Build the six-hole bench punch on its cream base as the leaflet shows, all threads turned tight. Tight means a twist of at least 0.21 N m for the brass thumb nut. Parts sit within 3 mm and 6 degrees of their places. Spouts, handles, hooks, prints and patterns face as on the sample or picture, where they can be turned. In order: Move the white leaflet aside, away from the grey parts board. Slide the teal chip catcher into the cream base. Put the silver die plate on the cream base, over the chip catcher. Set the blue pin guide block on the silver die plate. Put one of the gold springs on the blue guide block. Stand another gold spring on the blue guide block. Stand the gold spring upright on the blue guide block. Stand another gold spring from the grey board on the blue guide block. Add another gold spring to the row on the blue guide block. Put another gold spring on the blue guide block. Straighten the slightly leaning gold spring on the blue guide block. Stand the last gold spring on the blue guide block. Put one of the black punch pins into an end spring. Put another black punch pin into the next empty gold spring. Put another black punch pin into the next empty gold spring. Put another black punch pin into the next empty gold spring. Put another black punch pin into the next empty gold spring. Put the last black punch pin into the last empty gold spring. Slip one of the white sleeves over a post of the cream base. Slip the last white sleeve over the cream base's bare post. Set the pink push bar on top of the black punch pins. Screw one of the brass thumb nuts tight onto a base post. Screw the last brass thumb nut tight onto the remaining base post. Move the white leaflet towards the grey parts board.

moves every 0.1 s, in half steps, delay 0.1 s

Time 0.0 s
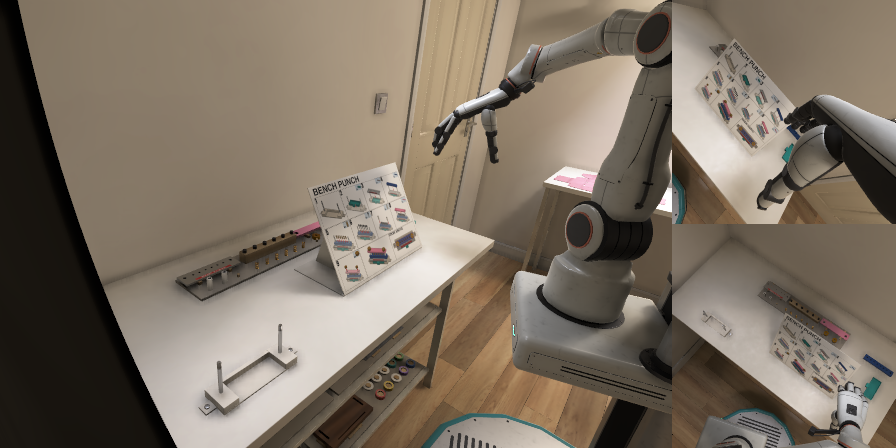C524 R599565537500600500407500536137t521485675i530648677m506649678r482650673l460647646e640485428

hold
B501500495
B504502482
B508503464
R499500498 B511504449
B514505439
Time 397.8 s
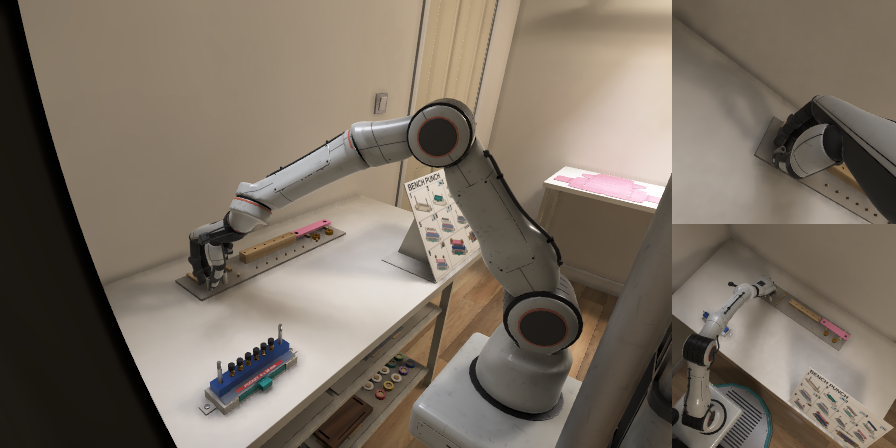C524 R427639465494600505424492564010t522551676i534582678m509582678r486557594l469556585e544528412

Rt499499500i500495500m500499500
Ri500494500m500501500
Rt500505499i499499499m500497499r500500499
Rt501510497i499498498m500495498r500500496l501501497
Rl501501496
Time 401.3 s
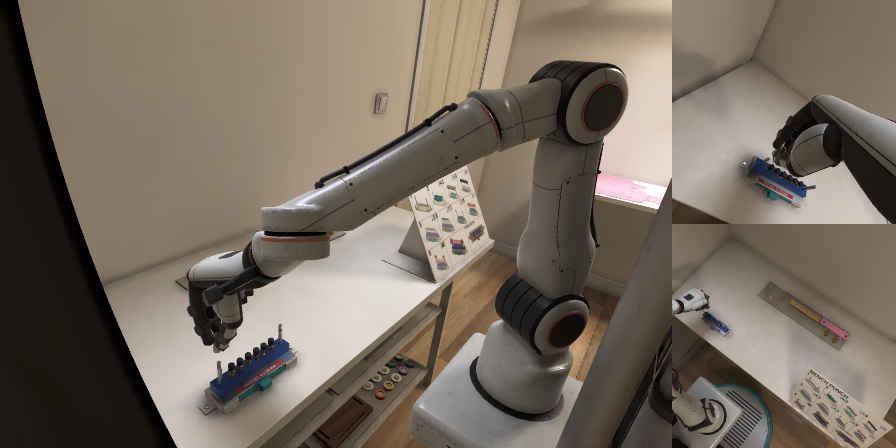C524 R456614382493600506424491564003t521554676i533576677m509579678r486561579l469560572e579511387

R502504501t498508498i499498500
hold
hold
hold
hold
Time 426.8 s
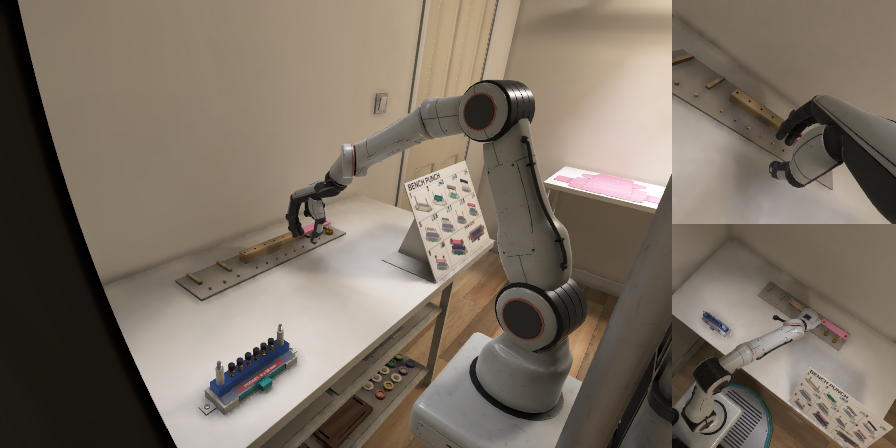C524 R484629521499600501424498564044t521534677i534599678m509599678r486557593l470555584e569521428

R505510606
R506510602502500501500
R505508601
R503506587503500500500
R503506571
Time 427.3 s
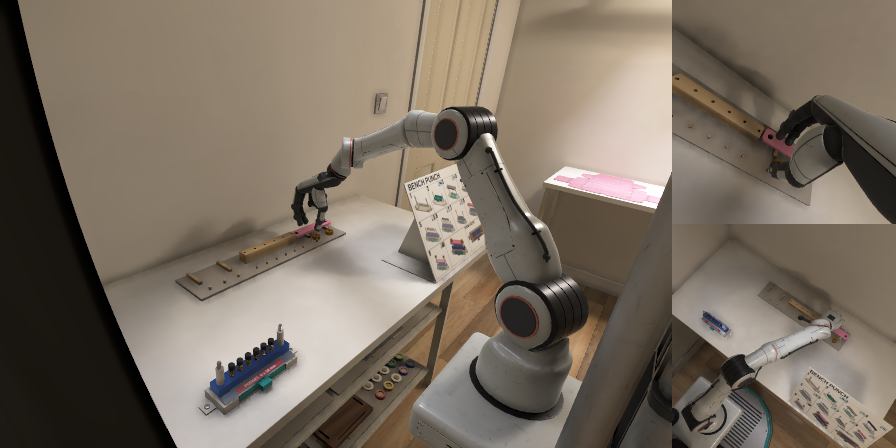C524 R486632546500600499423500564044t521534677i534599678m509599678r486557593l470555584e564536447

R502504550
R501502534502502501500
R501498518
R501498506
hold
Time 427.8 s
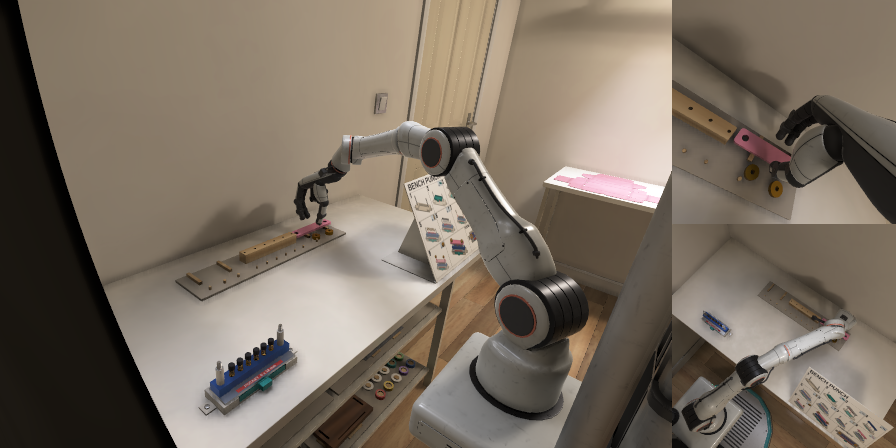C524 R486634562500600500424500565044t521534677i534599678m509599678r486557593l470555584e562546456

hold
hold
hold
R498498496
hold
hold
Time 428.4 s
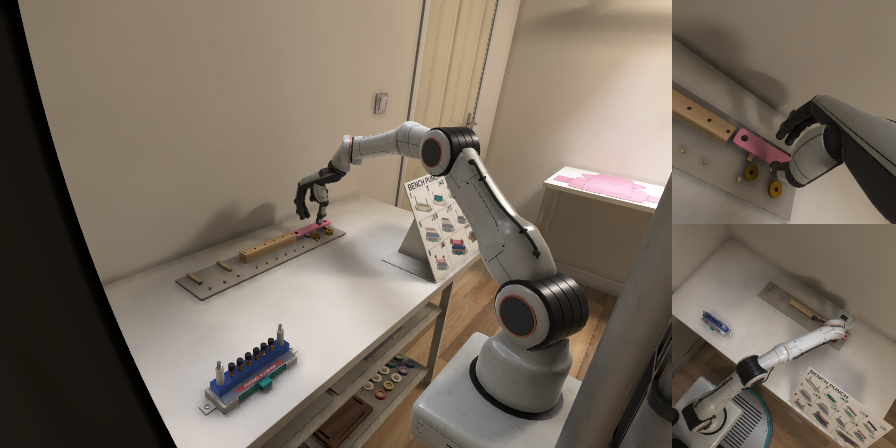C524 R486634563500600500424500565044t521534677i534599678m509599678r486557593l470555584e562546456

hold
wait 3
R501506498
R501516498
R502530497
R502536497
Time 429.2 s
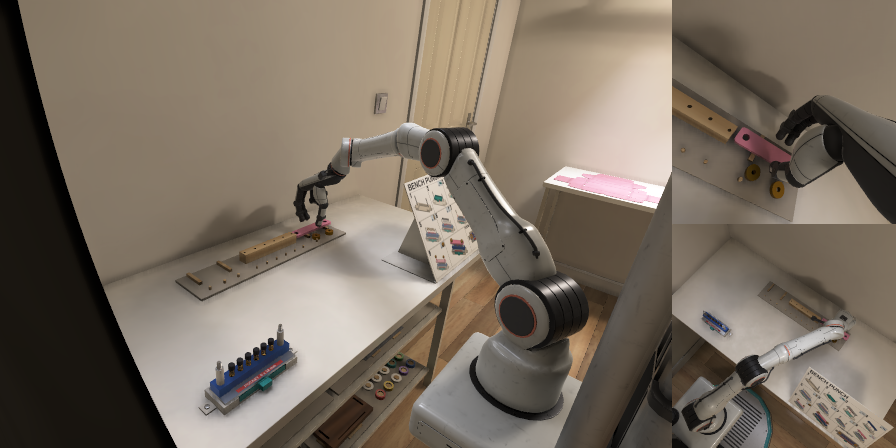C524 R486636562500600500424500565044t521534677i534599678m509599678r486557593l470555584e562546456

R501530498500500500500
R500516500
R501506498
hold
hold
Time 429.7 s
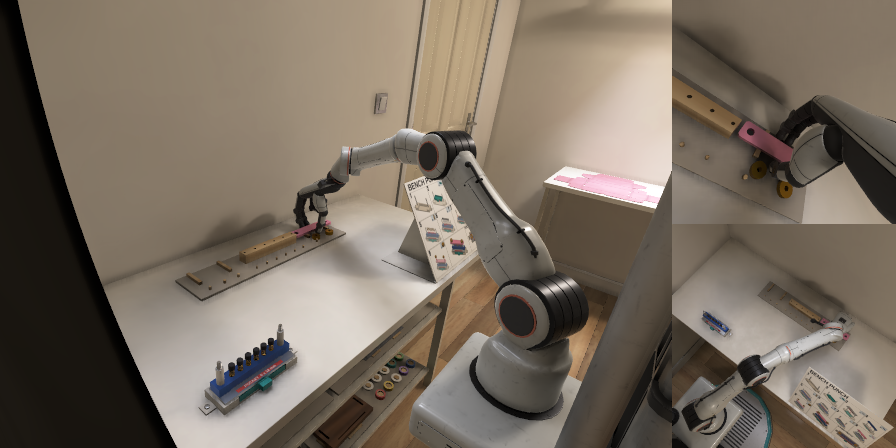C524 R486642562500600500424500565044t521534677i534599678m509599678r486557593l470555584e562548457

hold
Rt500506500i500496500m500496500
Rt500508500i500494500m500494500
Ri500494500
Rt500506500i500494500m500494500
Rt501504499i500497499m500498499
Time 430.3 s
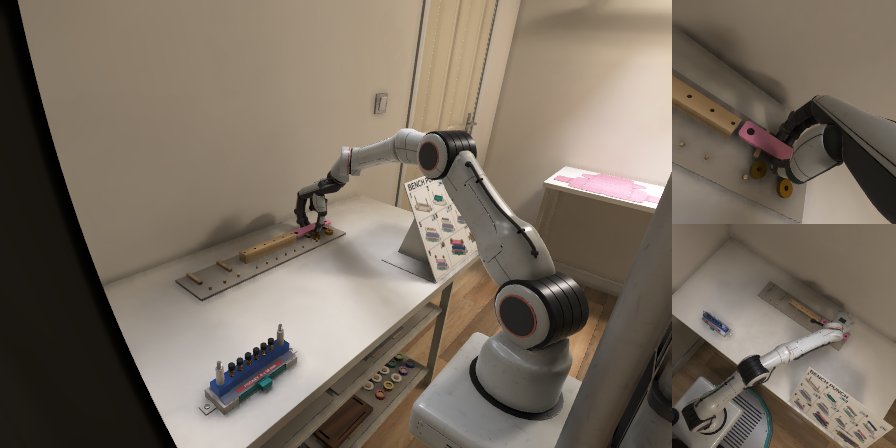C524 R486642562500600500424500565034t521539677i534594679m509594679r486557593l470555584e562548457

Rt501511497i499495498m500496498r500501497l501501498
Rt502517495i499493498m500494497r500500496l501501496
Rt502518495i499492498m500492497r500500496
Ri499491498r500500496l501501496
Rm500491497r499500496l501501497
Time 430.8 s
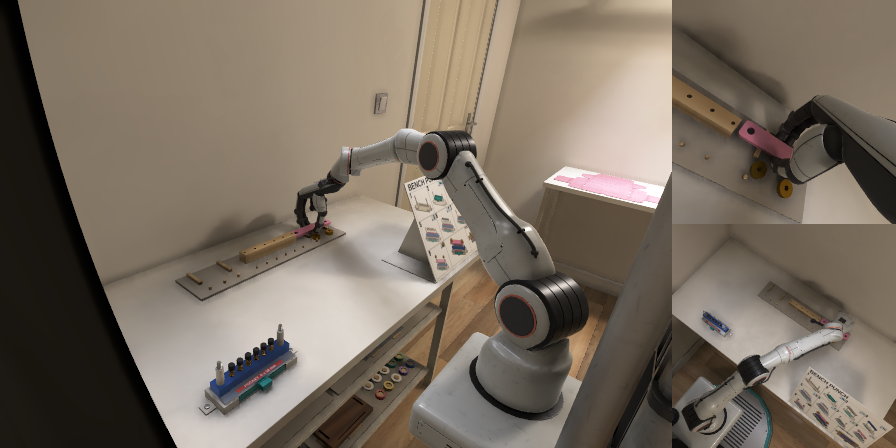C524 R486642562500600500424500565031t521541677i534593678m509594678r486557590l470556581e562548457

Rr499500496l501501497
Rr500501496l500501497
hold
Rr500501496l500501497
R501488498
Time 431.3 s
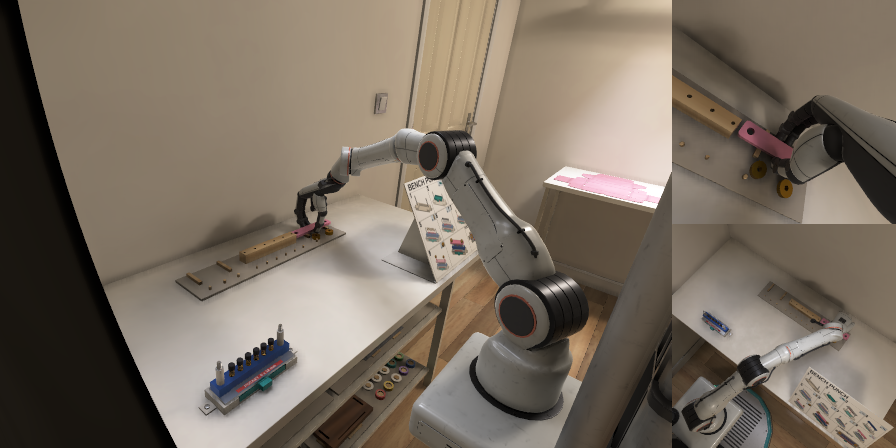C524 R486642562500600500424500565031t521541677i534593678m509593678r486558584l470558576e562548457

R500476497r499501497l500501497
R499458494
R498446483r499502498
R496444456
R493450425
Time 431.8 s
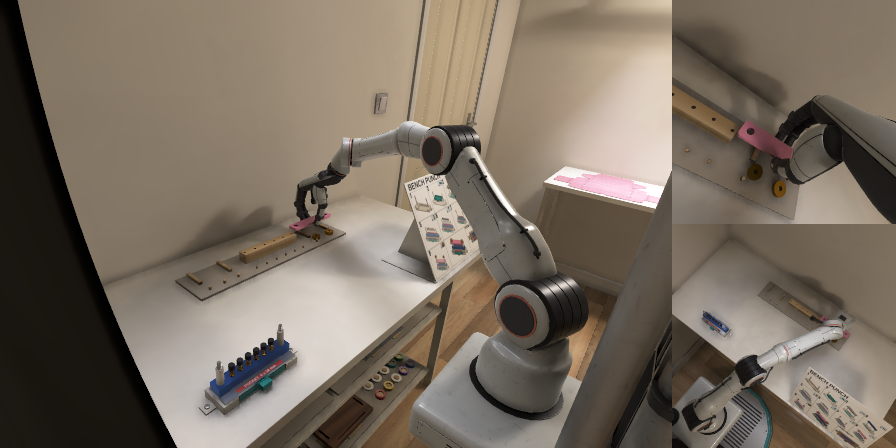C524 R486634560500600500424500565031t521541677i534593678m509593678r486559580l469559573e562545455

R490454406r500502499
R490460400
R489464397
R489466394
R489468395
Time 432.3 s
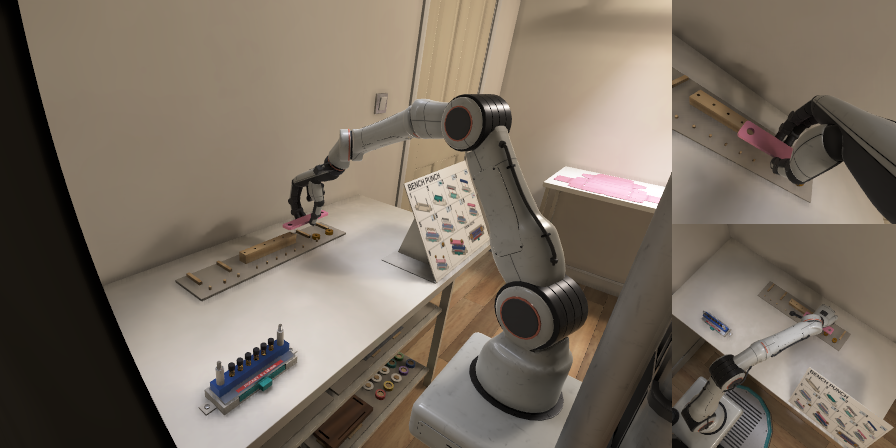C524 R483623535499600501424499565031t521541677i534593678m509593678r486561579l469559572e566527437

R489470395
R488474396
R489476395
R489478392
R489480392
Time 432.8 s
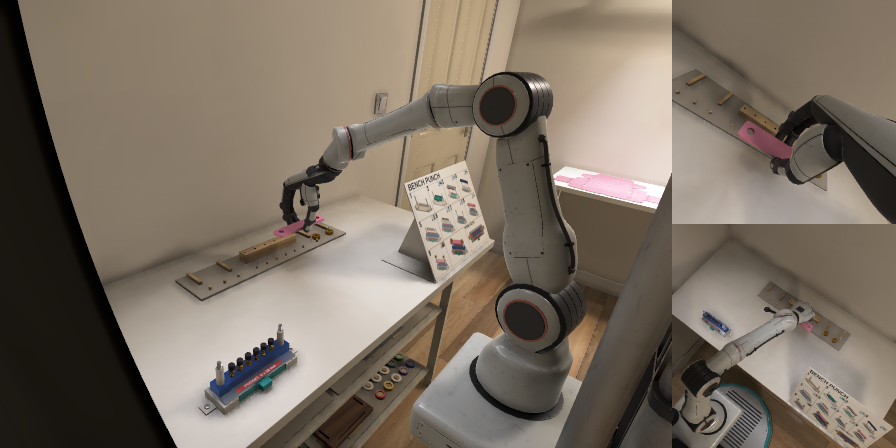C524 R480616506499600501424499565031t521541677i534593678m509593678r486561579l469559572e573516418

R489484395
R489486392
R489488392
R489492392
R487496393
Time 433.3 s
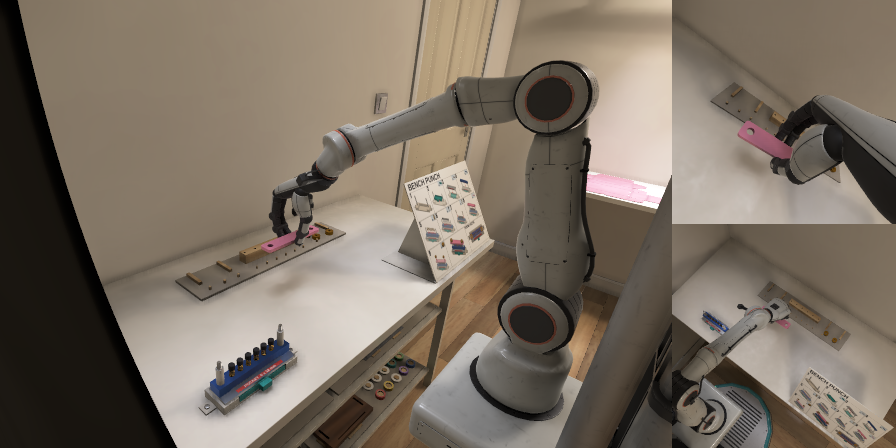C524 R477613480500600501424499565031t521541677i534593678m509593678r486561579l469559572e582511403

R487498390
R490500390
R491502391
R489506392
R487510393
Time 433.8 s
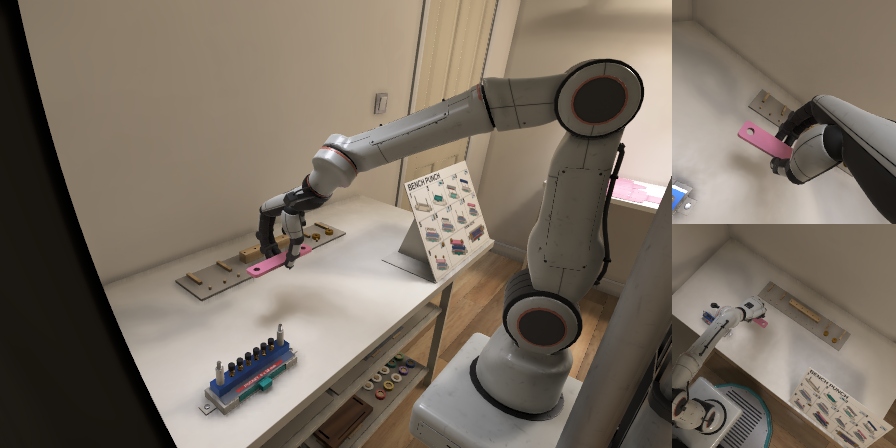C524 R474612451500600501424499565031t521541677i534593678m509593678r486561579l469559572e591509394

R487514393
R489514395
R489516395
R489520395
R490522400
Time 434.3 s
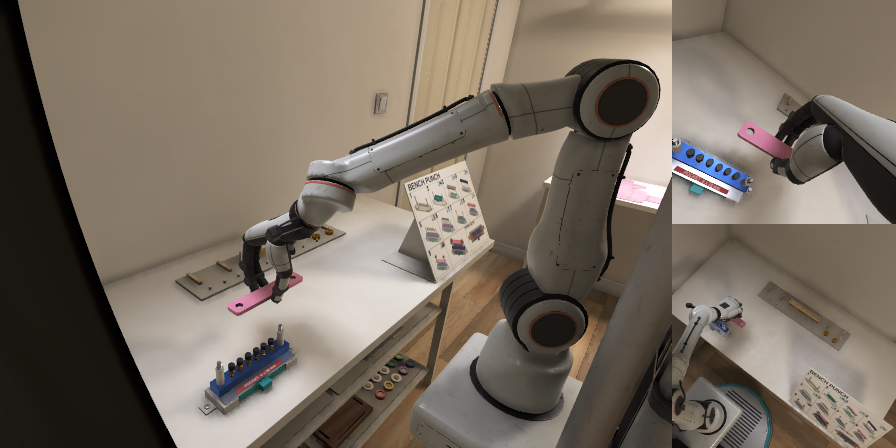C524 R470616420499600502424499565031t521541677i534593678m509593678r486561579l469559572e593509392

R490522403
R492518423
R494514437
R496510456
R498506473
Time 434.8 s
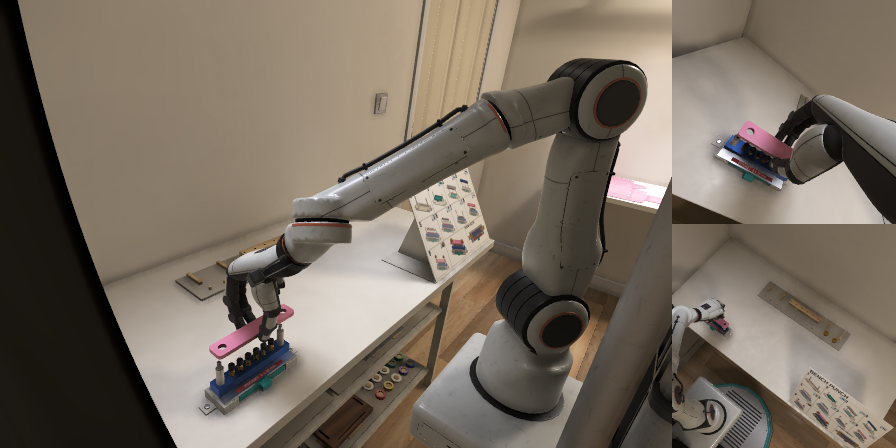C524 R468622397500600501424499565031t521541677i534593678m509593678r486561579l469559572e588510391

R500502487
hold
hold
hold
hold
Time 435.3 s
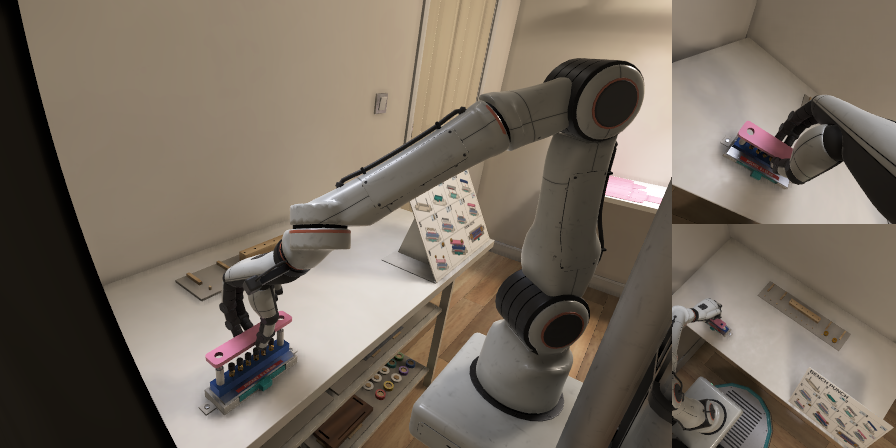C524 R468622395500600501424499565031t521541677i534593678m509593678r486561579l469559572e587510391

hold
R503498505
hold
hold
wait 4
R502506501
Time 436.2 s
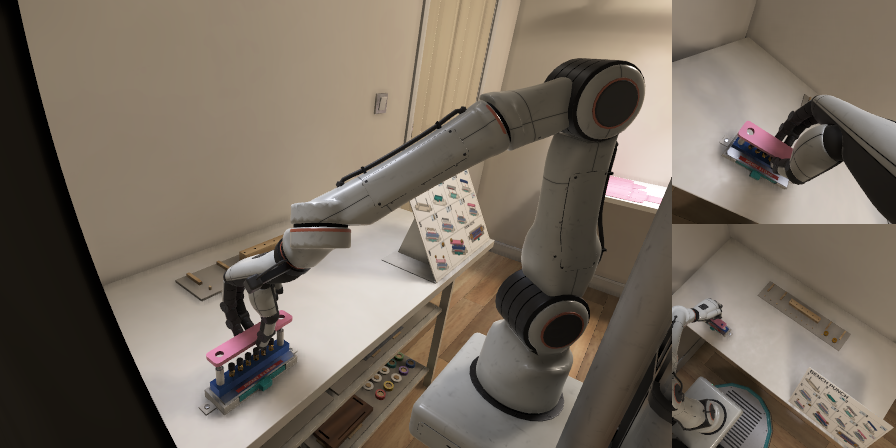C524 R468622395500600500424500565031t521541677i534593678m509593678r486561579l469559572e587510391

R502514501
R502516501498502499500
R500514503495502496500
R498510506493500492500
R496506505490500490500
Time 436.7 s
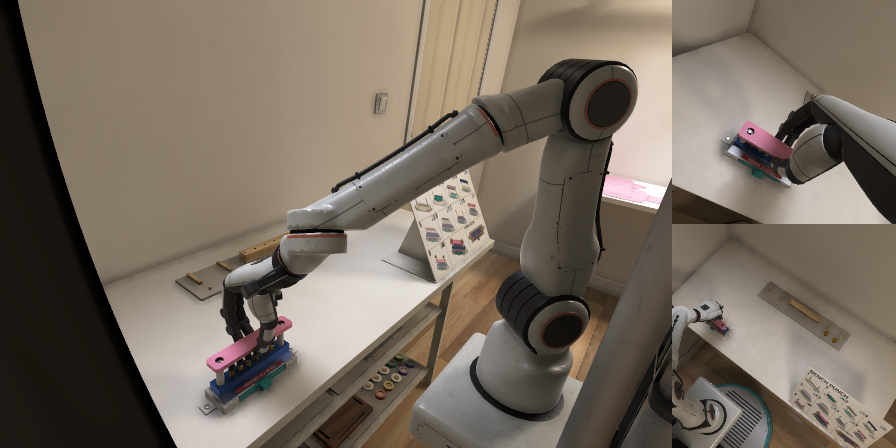C524 R468626395501600499424502566031t521541677i534593678m509593678r486561579l469559572e584510391

R496504505489500489500
R498504506489500489500
R498504506492500491500
R498500503494500495500
R502502501
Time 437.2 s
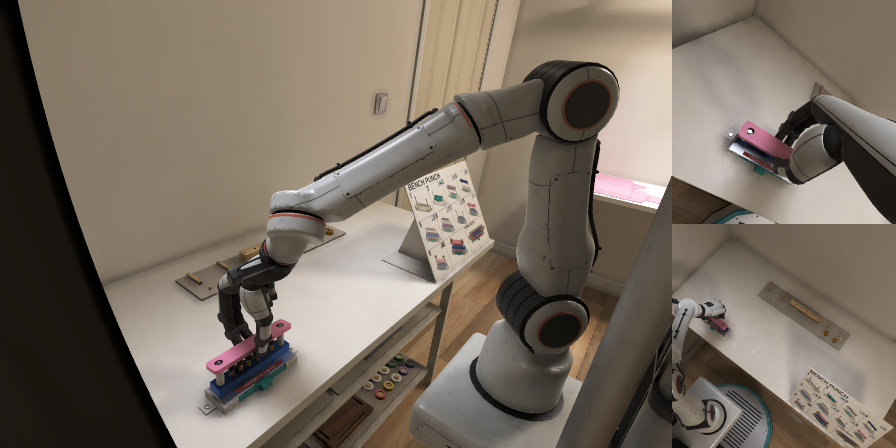C524 R467628396512599490425516564031t521541677i534593678m509593678r486561579l469559572e579511391

R503504500500500500500
hold
R504500498
R507500501
hold
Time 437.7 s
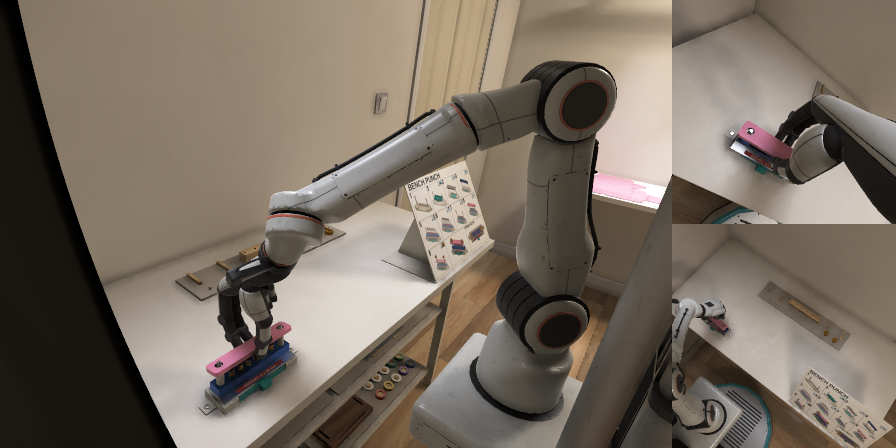C524 R467629395513599489425517564031t521541677i534593678m509593678r486561579l469559572e578511391

R504498498502500501500
R502498497503500502500
R505498497505500507500
R507500498508500509500
R507500498512500514500
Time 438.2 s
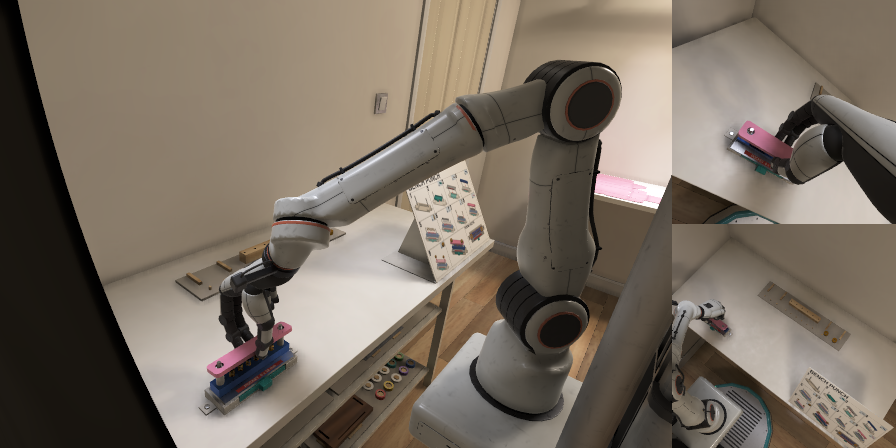C524 R468629395509599492425512565031t522541677i534593678m509594678r486561579l469559572e580511391

R505500497513500516500
R504502498509500512500
R503506500505500507500
R502504501
R502502501
